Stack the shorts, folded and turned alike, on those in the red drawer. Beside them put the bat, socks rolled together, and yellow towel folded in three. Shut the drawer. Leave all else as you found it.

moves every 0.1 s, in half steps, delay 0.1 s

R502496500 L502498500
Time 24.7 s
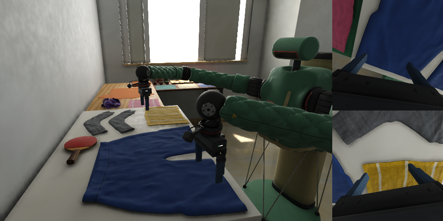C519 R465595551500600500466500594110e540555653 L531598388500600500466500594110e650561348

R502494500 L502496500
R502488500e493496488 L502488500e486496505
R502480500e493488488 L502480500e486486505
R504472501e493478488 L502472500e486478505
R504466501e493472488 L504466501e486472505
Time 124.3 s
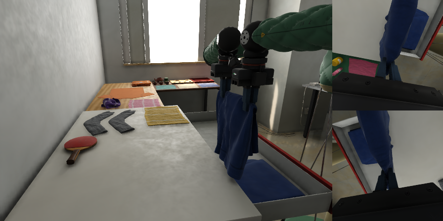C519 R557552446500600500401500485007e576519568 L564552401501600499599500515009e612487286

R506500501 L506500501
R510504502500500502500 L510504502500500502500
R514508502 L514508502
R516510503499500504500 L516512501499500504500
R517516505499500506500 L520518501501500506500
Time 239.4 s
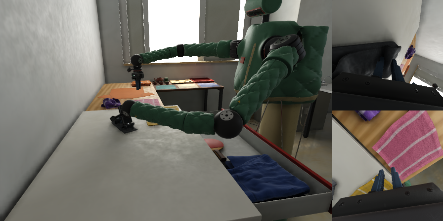C519 R445583634500600500533500594020e537513722 L429610538459557571471418549020e563577438

L518494470
L518488470498500500504
L516478476496500497500
L510468487491500495511
L505468497481500489500
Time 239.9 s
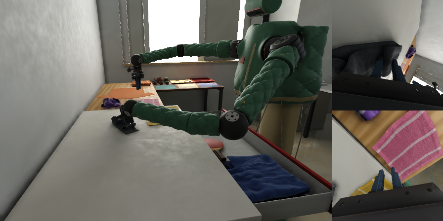C519 R445583634500600500533500594020e537513722 L432608532459558570470419550024e566576432

L500466500476500486506
L500472502474500484500
L502478500472500484505e446444527
L502484502470502484500
L500490502472502484500
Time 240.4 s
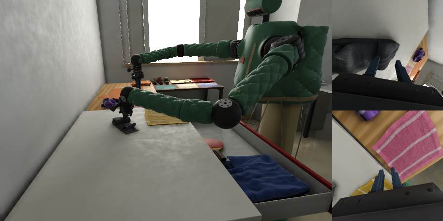C519 R445583634501600500533500594020e537513722 L432602532467576556461435566044e558562433

L499494506472504484500
L499494510472506486500
L496496512472508486500
L498498516471512488500
L495496520471514488500
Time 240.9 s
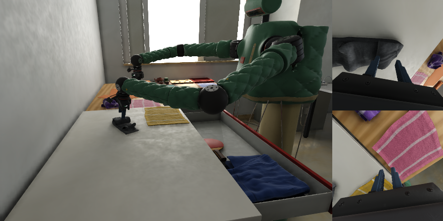C519 R445583634501600500533500594020e537513722 L431601534481592535457460581044e546551442

L495496520473514488500
L493494521473516490500
L493496521475518490500
L492496525475518490500e455470586
L493496521477516491500
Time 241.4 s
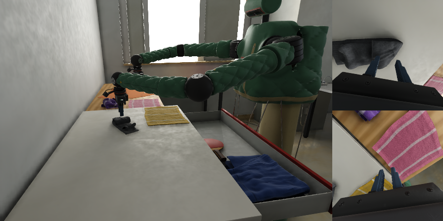C519 R445583634501600500533500594020e537513722 L429601540494599513467486593044e535542457

L495494518483514493500
L499496510490510497500
L500498502496504499500
hold
hold
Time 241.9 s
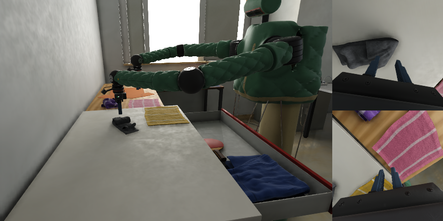C519 R445583634501600500533500594020e537513722 L427601544500600500477500597044e530537468

hold
L504504499500502500500
L505510497500504500504
L503520494500508500500
L503526492500510500507
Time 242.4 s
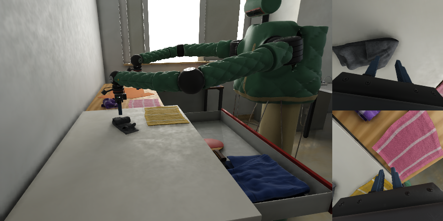C519 R445583634500600500533500594020e537513722 L427602544500600500478500598044e530538468

L503530492500510500500
L503526492500510500500
L503520492500510500500
L503514494
L503506496502502502500
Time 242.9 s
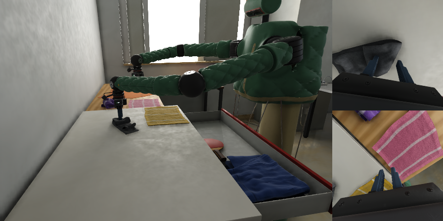C519 R445583634501600500533500594020e537513722 L427610542501600500487500599051e531541468

hold
L502498498500502500500
hold
hold
hold
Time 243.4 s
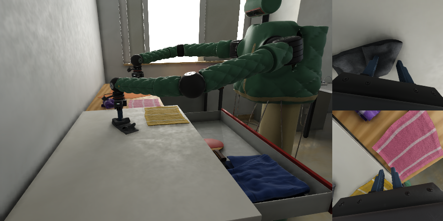C519 R445583634500600500533500594020e537513722 L427611542500600500489500599051e531542468

L502498498
L502500498
hold
L504500499
L502500498
L502500498
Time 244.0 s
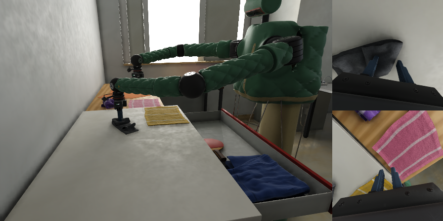C519 R445583634500600500533500594020e537513722 L427611542500600500489500599051e531542468

L502500500
hold
L502500498
L502500498
hold
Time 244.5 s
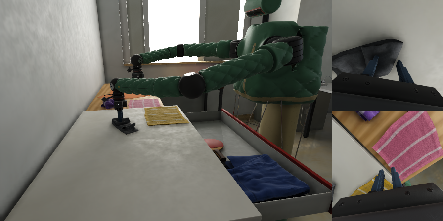C519 R445583634500600500533500594020e537513722 L427612542501600500489500599051e531543469

L502500498
L502500498
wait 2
L503500496502500500492
L503500494
L503500490500500500484
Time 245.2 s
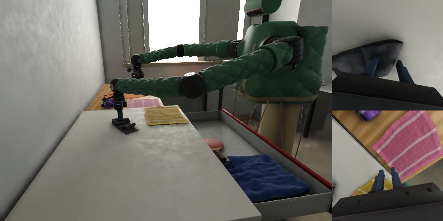C519 R445583634500600500533500594020e537513722 L427612542501600500489500599051e531543469

L504498488
L503498490500500500490
L503500490
L503500490502500500490
L504500488502500502490
